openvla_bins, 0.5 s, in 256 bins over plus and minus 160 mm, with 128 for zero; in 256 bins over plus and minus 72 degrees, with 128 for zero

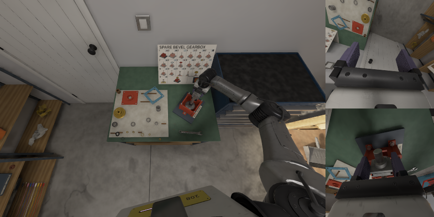R 255 -117 779, 0 37 93, 81 55 -22, 54. L -455 -92 247, 0 37 93, -98 20 -8, 94. Base. Head -12 68. Camera 1627, 0 -37 -93

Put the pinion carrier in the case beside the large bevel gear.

128 131 136 128 127 127 123 128 128 128 128 128 128 255 128 128 128 128 128
